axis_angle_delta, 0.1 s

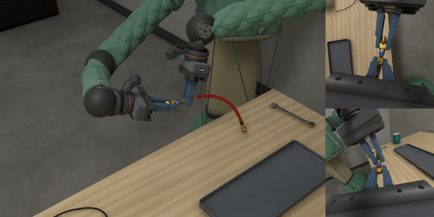R 806 -375 988, -26 91 -32, 96 28 1, 15. L 792 -327 990, 32 -24 -92, -93 -26 -26, 15. Camera 1721 -398 1663, -80 0 -60, 4 100 -5

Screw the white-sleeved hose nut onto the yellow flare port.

right position: 0.0 0.0 0.0; rotation: 0.20 0.19 0.96 0.4; gripper: 0.0
left position: 0.0 -0.1 -0.1; rotation: -0.32 0.95 0.03 19.5; gripper: 0.0
